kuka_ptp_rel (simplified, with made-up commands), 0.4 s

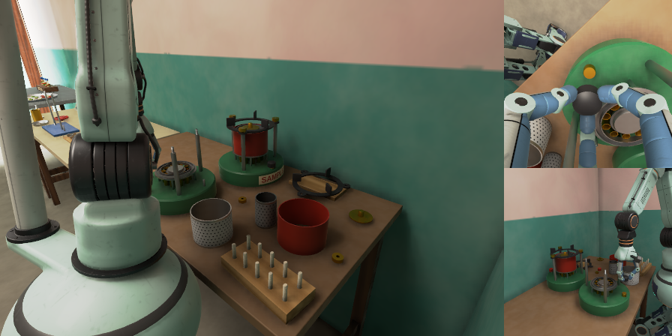R joints -47 4 132 -11 39 50, 211 236 160, -1 -1 -100, 100 8 -1, 25, tips 0 -21 146, 18 10 146, -18 10 146. Torso joints 239. Base. Camera -312 -427 506, 79 43 -43, 47 -88 -2

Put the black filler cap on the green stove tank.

PTP_REL {A1 0.95, A2 6.56, A3 2.14, A4 -3.06, A5 -8.79, A6 4.88}
GRIP(10.7)
